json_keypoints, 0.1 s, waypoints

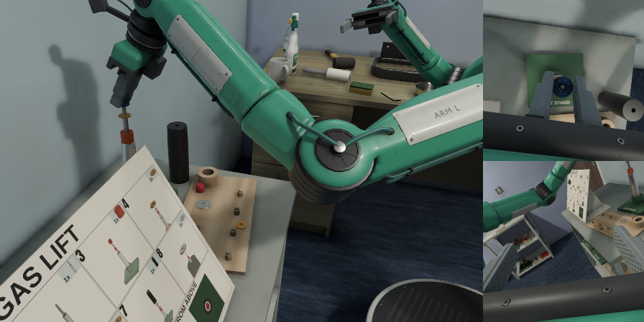R 519 -52 348, -17 98 -7, 94 14 -31, 110. L 705 605 272, 44 17 -88, 36 -93 0, 22. Camera 99 1016 549, 53 -69 -50, -78 -63 4
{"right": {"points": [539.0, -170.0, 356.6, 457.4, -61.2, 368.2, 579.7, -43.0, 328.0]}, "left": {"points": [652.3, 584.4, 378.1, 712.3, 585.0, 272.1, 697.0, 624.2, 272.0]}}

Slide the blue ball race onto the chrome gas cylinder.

{"right": {"points": [538.9, -170.4, 356.3, 457.4, -61.6, 367.9, 579.7, -43.3, 327.8]}, "left": {"points": [652.6, 584.3, 362.9, 711.1, 587.7, 256.7, 698.2, 621.4, 256.8]}}
